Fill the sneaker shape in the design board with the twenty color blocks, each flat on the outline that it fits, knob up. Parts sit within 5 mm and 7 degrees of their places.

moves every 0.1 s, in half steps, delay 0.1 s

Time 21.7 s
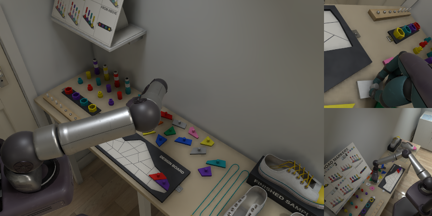C543 R468729476500600500404500526000t515536625i516559626m507544572r490540564l479540558e485641393

R486440480500534500500m500500497r500500497l500500498
R477460469500556500500m500500497l500500498
R471480461500574500500m500500497r500500497l500500498
R466494456500584500500
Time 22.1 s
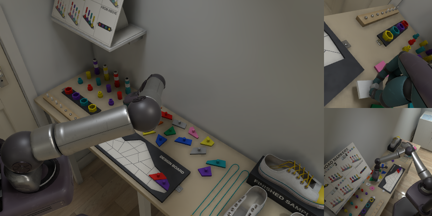C543 R466719474500600500410500544000t515536625i516559626m507544569r490540561l479540555e486631385

R464498456500588500500m500500497r500501498l500501498
R464498456501588502500
R464500456501590502500
R464498456502590499500m500500499r500501499l500501499
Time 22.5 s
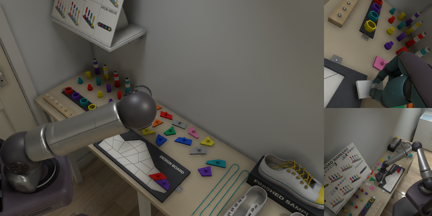C543 R460719466500600499445501584000t515536625i516559626m507544566r490541559l478540553e482615374

R464498456502588499500
R465498457502588499500
R466498456500590500500
R469496457499590498500e386434599
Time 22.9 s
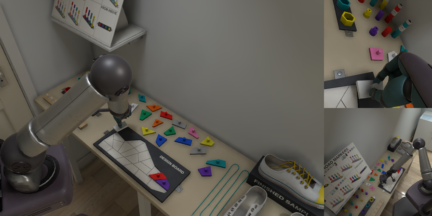C543 R453719458499600500498500600000t515536625i516559626m507544565r490542558l478541552e466593384

R469496457499590498500
R468498456499588498500
R466500455499588498500
R465500453498588496500
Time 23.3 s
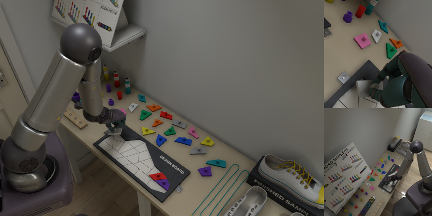C543 R447719451499600501552500585000t515536625i516559626m507544565r490542558l478541552e447584400

R463502454497588499500
R465510457497582499500e459514557
R468520465498570501500
R477532476498550501500
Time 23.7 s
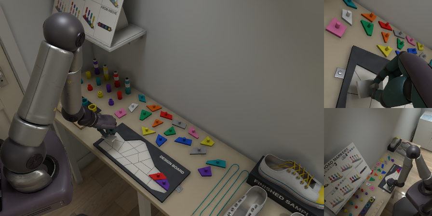C543 R441719443500600501589499546000t515536625i516559626m507544565r490542558l478541552e436583411

R485536488498530501500
R490528494
hold
hold
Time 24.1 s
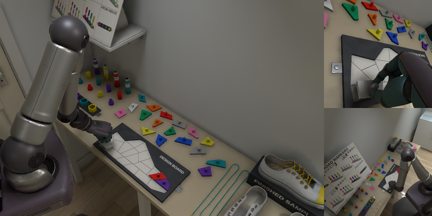C543 R438725439500600500597500523000t515536625i516559626m507544565r490542558l478541552e436589419

R499500498500500500500
hold
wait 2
R498500501500494500500
R498502501498490501500
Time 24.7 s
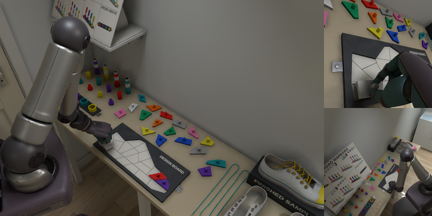C543 R438725439500600500597500523000t515536625i516559626m507544565r490542558l478541552e436590420

R498508501
R497512499497496504500
R496512500
R495510498t501507498i501493498
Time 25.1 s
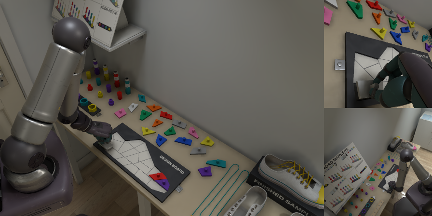C543 R438727440499600498596501527000t515536625i516559626m507544565r490542558l478541552e437591421

R495506498t500502499i500498499
R496504497t500499500i500501500
R496502497500498500500t500497500i500503500
R498498496t500495500i499505500
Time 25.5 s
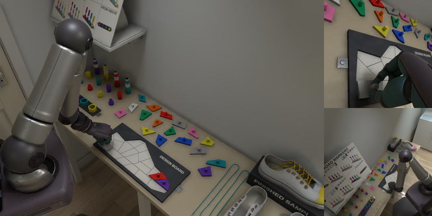C543 R437728440498600498596502527002t515535625i516560626m507544565r490542558l478541552e438592422

R499480498t500493500i499506500m500499503r500500502l500499502
R501458502500498500500t500495500i499503500m500498504l501497503
R508434516502490499500t500498500i500501500m499500507r500499506l501498504
R516424537502478499500m499500505
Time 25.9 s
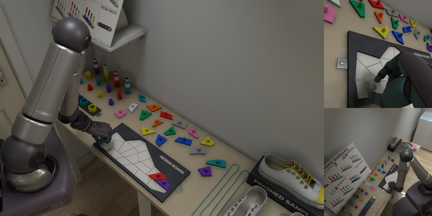C543 R437727440498600498596502528009t515530625i515565626m507544566r490542559l478541553e436589419

R529440570502460499500m500501504r500499505l500500502
R542466600501446502500r500500502l500500502
R550488620501434502500m500500502r500500502
R558494630503428501500l500500502
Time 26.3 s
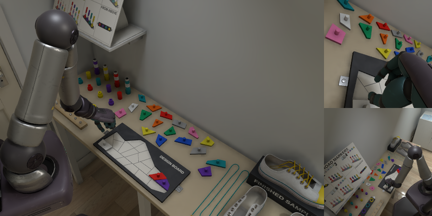C543 R442715451499600498588502548010t515529625i515565626m507543572r490540565l479539557e433580409

R557498633504424500500
R559498634504424500500
R558500635504424500500
R556504631503426501500
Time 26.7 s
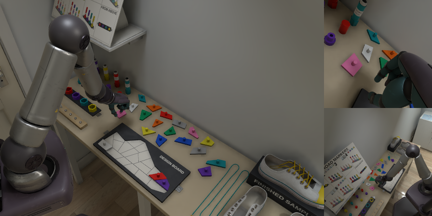C543 R451714472499600498562502579010t515529625i515565626m506543574r490540566l478539559e440585410

R550522616502434499500
R540540596502446499500
R527548565504464500500
R515544537504478500500
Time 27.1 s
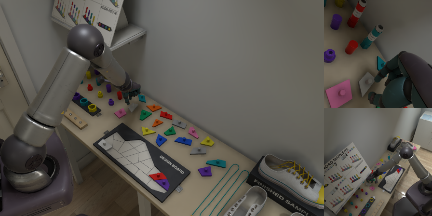C543 R462718497500600498518502598010t515529625i515565626m506543574r490540566l478539559e448596418

R506528512
hold
hold
R497500499
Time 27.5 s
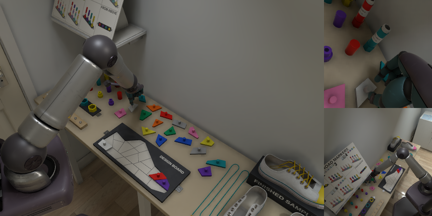C543 R464724502500600500509500600010t515529625i515565626m506543574r490540566l478539559e454603419

hold
R499500498
R499508498
R498516496
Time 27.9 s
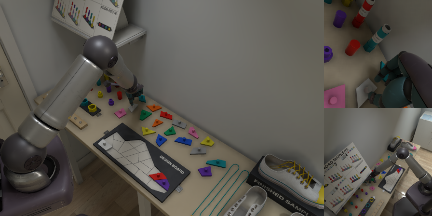C543 R464724503500600500509500600010t515529625i515565626m506543574r490540566l478539559e455604419

R498526496
R499526498t500506500i500494500
R499524498
R499516498t500506500i500494500
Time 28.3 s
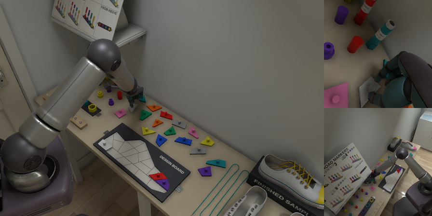C543 R464728502500600500509500600009t515530625i515564626m506543574r490540566l478539559e457607420

Rt500506500i501493500
Rt500505500i501495500
Rt501504498i501495498
R498496496t501508497i501491496m500500498r500500497l501501498
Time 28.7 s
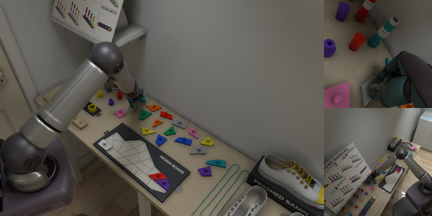C543 R464730503500600500509500600001t515535625i516559627m506543574r490540566l478539559e458609420

R500476496m500500497
R499452489500504500500t501510497m500500497r500500497l501500497
R501438466500518500500t501509498m500500497r500500497l500500498
R502440438500534500500
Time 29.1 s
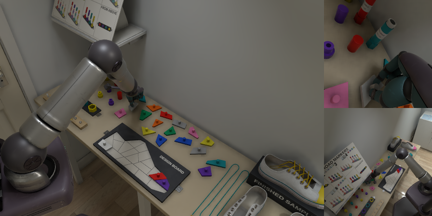C543 R464727502500600500510500600000t515535625i516558625m506543571r490540563l479540557e457606419

R506460398500556500500m500500497r500500497l500500498e482434447
R509480368500574500500e496446439
R509496347498584501500t501509497m500500497r500500497l500501498e501458441
R509500342498588501500
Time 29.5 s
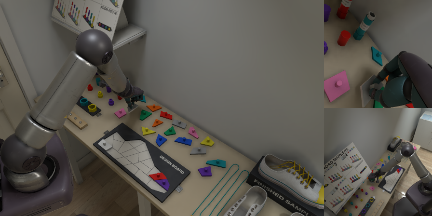C543 R465719487500600501539499592000t515536625i516558626m506544568r490540560l479540554e453594410

R508500341497588499500m500500497r499501498l500501498
R508500341499590498500
R510500340499590498500
R510500340500590500500e493482474
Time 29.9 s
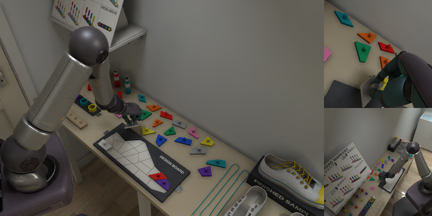C543 R466719458500600501582500558000t515536625i516558626m506544565r490541558l478541552e452588402

R510500340498590501500e498486474
R509502342498588501500
R508510354497582499500
R507520373497572499500
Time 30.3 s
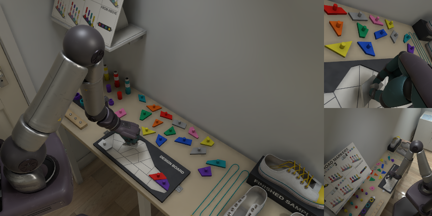C543 R468719430500600501600500506000t515536625i516558626m506544565r490541558l478541552e451585397

R505532410498550501500
R501536445500530500500
R501526475500514500500
hold
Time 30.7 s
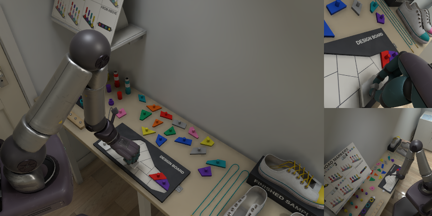C543 R469723413500600500596500472000t515536625i516558626m506544565r490541558l478541552e455588396

hold
hold
R499502498500498500500
R499504498
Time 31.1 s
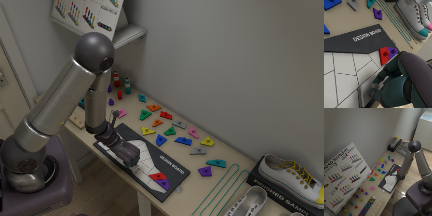C543 R469725411500600500595500469000t515536625i516558626m506544565r490541558l478541552e457589397

R497510499500498500500
R497512499
R496514497
R497512495t500507498i501493498m500501500r500501500
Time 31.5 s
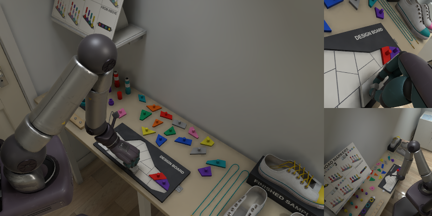C543 R469727411500600500595500470000t515536625i516558626m506544565r490541558l478541552e458591398

R497508495500498500500t500502499i500498499m500501500
R497504495t500499500i500501500m500499500r500499500
Rt500497500i499503500m500499500r500499500
R499496498t500495500i499505500
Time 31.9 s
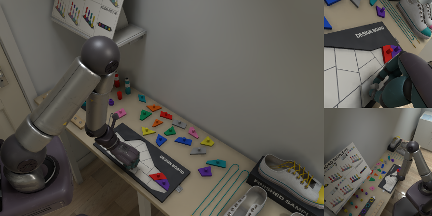C543 R469729410500600500596500470002t515535625i516559626m507544565r490541558l478541552e459593399

R499480498t500494500i499506500m500500504r500500502l500499503
R499458503502498499500i499504500m500500505r500500506
R506434517502492499500t500498500i500501500m500500504
R516422539500484500500m500500502r500499503l500500502
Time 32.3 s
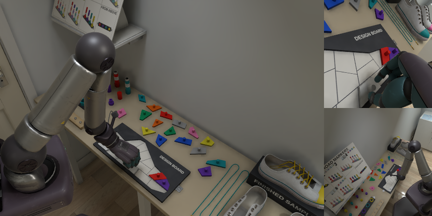C543 R469724411500600500596500471011t515529625i515565626m507543569r490540561l478540555e457590398

R530440572500470500500m500500502r500500502
R541466602500458500500r500500502l501500502
R550488625500448500500m500500502r500500502e512512510
R555496634500444500500m500500502r500500502l500500502e524522517
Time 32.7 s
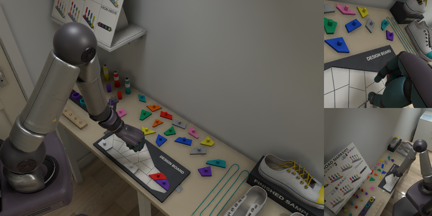C543 R473715422500600500599500487010t515529625i515565626m507543571r490540564l478540556e448581393

R557498637500444500500m500500502l500500502e529528521
R557498637502444499500m499500502
R555500638502444499500m499501502
R553504635502444499500l501499501
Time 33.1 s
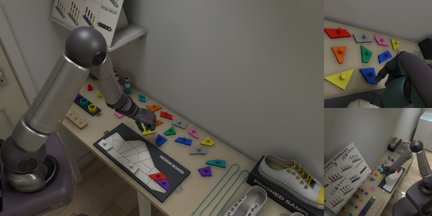C543 R485715450500600500597500525010t515529625i515565626m506543573r490540566l478540559e452585397

R549522621502450499500
R542538600502458499500
R527548567502470499500
R515542537502482499500
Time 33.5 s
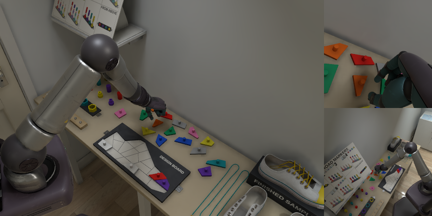C543 R493719472500600500585500553011t515529625i515565626m506544574r490540566l479539560e458594404

R505528513
hold
hold
hold
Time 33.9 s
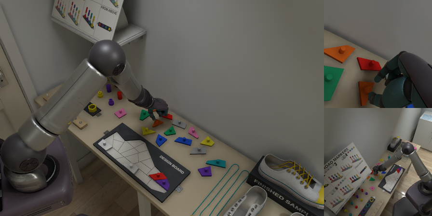C543 R495724475500600500582500557011t515529625i515565626m506544574r490540566l479539560e462600407

R499508498
R499518498
R499526498
R498528496t500506500i500494500
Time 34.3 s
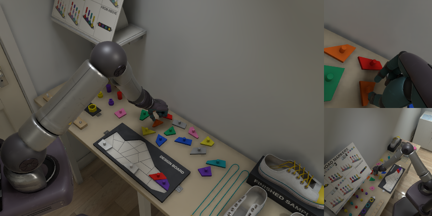C543 R495725475500600500582500557011t515529625i515565626m506544574r490540566l479539560e463601407

R498522496
R498516496t500506500i500493500
Rt500505500i501493500
R501502497t500501500i500496500
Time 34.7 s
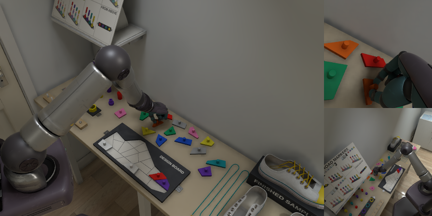C543 R495730475500600500582500557002t515534625i516559626m506544574r490540566l479539560e465605408

Rt501505498i501494497m500500499r500500499l500500499
R498498496t501508497i501492496m500500497r500500497l500500497
R498480496t501509497i501493497e495488494
R498460492500502500500t501510498i501492498m500500497r500500497l501500497e485470488
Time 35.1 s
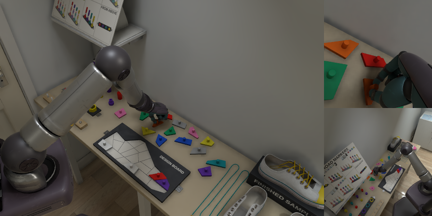C543 R495730475500600500582500557001t515535624i516557625m506544573r490540564l479539558e465605408

R499442476500504500500t501509498m500500497r500500497l501501497e476452474
R495438451500508500500i502491498m500500497e474442462
R495454415500512500500m500500497r500500497l500500498e482446447
R494476386500516500500m500500497r500500497l500501498e496458435
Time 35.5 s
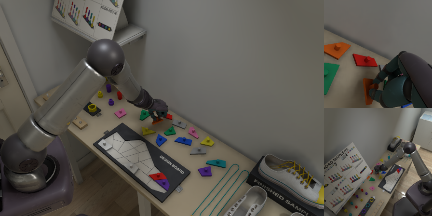C543 R494721470500600500584500555001t515535625i516558626m506544569r490540561l479540555e461598404

R493494364500520500500e505468426
R493498355500522500500m500500497r500501498e506472420
R490500353501522502500e505476419
R491500352498522501500e502478416
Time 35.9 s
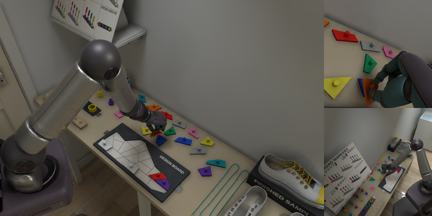C543 R493719446501600500590499544001t515535625i517557626m506544566r490540558l479541553e461591391

R490500353498522501500e499480415
R491502356500522500500r499502499l500501499
R493512371500520500500
R494524391500516500500
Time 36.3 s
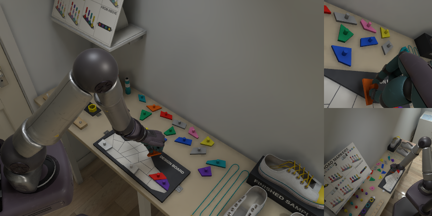C543 R492719423500600500595500532001t515535625i517557626m506544565r490541558l479541552e461587375

R494532427
R496532457500506500500
R497522481
hold
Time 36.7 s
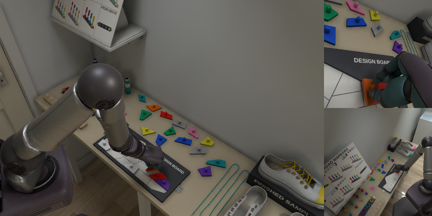C543 R491725407500600500597500525001t515535625i517557626m506544565r490542557l478542552e465591365

hold
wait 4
R498500501
hold
Rt502508498
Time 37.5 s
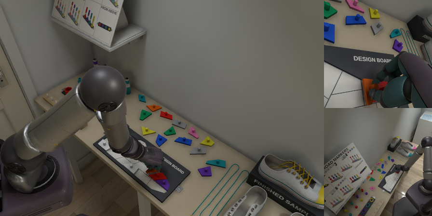C543 R491725407500600500597500525001t515535625i517557626m506544565r490542557l478542552e467592365

hold
hold
R498502496501502497500
R497504495502502495500
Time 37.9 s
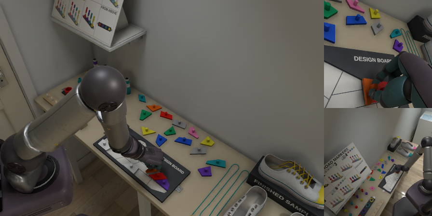C543 R491726407500600500597500525001t516535625i517557626m506544565r490542557l478542552e467592365

R496508497502502495500
R497510499
R504510498
R507510496t501507498i500493498
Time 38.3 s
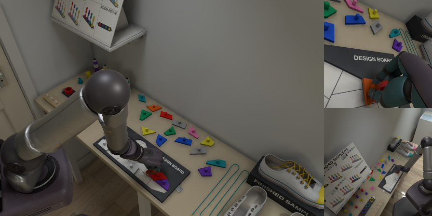C543 R491727407503600501597497524001t516535625i517557626m506544565r490542557l478542552e469594365

R506508495t500502499i500498499
R503504496500498500500t500499500i500501500
Rt500497500i500503500
R497496499t500495500i500505500
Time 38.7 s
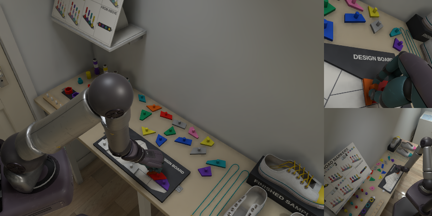C543 R492729406503600501597497524002t515534625i516558626m506544565r490542557l478542552e470596364

R497480499t500492499i499508499m500499503r500500503l500500502
R501460502t500496499i499506499m500498504r500500504l501498505
R512436514t500499500i499503500m500500507r500500504l500499504e442438509
R524424530i499500500r500498505e430432522
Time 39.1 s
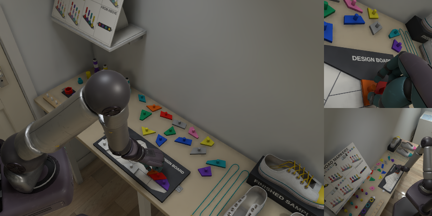C543 R492726406503600501597497524012t515527624i516565626m506543567r490542560l478541554e467593364

R545438558l500500502e449454544
R564464582t500501500m500500502r500498504e478484563
R581486600499500503500m500500502r500500502e504510579
R587496608499498503500i500499500l500500501
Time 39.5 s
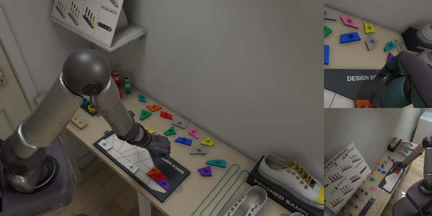C543 R499715415503600501597497524011t515528625i515565626m506544572r490540565l478540557e458584371

R589500612
R587504608
R577520598500500500500l501499501
R563538580e537564560
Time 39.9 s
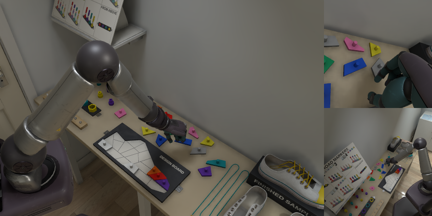C543 R516715435501600500597499525011t515529625i515565626m506544574r490540566l478540558e461589387

R543546552499500503500
R524540526
R511524508
hold
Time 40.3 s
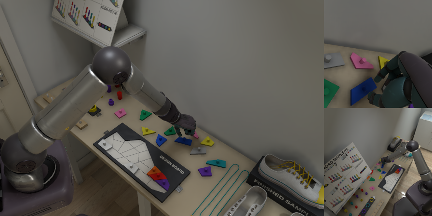C543 R525722447500600499597501525010t515529625i515565626m506544574r490540566l479539559e467599396

hold
hold
hold
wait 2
R498498496
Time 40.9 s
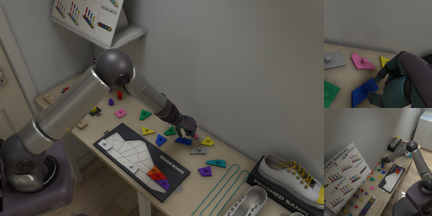C543 R525724447500600500597500525010t515529625i515565626m506544574r490540566l479539559e467600396

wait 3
R498508496
R498518496
R499528498
R499530498t500505500i501494500
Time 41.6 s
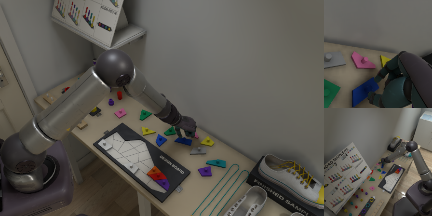C543 R525725447500600500597500525010t515529625i515565626m506544574r490540566l479539559e468601396

R499524498
R499516498t500505500i501494500
Rt499505500i500494500
Rt499505500i500494500
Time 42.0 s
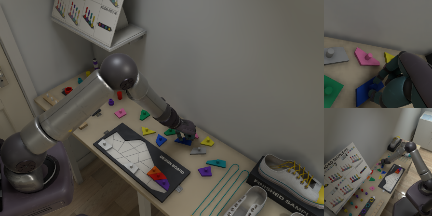C543 R525730447500600500597500525003t515533625i516559626m506544574r490540566l479539559e470605397

Rt500503499i500496499
R498496496t501507497i501493496m500500498r500500498l500500499
R496480497i501492496m500500497r500500497l500500497
R495458494t501510497i501491497m500500497
